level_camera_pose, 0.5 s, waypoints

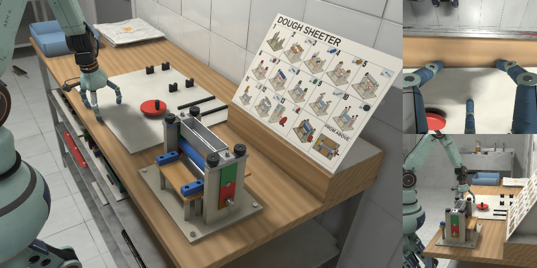R -331 640 1104, 11 99 8, -7 -7 100, 109, tips 0 -63 146, 56 30 146, -53 31 146. Base. Camera 660, 1 56 83, 100 -2 0
R417660526511599508493493600109t500500500i500500500m500500500 B500500500

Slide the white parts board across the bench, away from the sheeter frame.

R430660534512599508494493600105t500504500i494503500
